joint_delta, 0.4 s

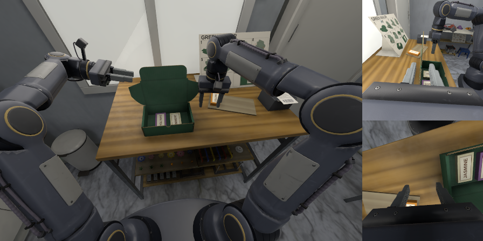R joints -9 19 10 77 -22 91 29, 462 -190 113, 0 1 -100, 16 99 1, 63. L joints -3 32 -15 60 63 99 84, 545 121 219, -2 -97 -24, -100 2 1, 30. Torso joints 273. Base. Camera 50 -11 485, 66 -9 -74, -14 -99 0

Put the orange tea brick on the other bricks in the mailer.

R550597463329491540445500 B500500500
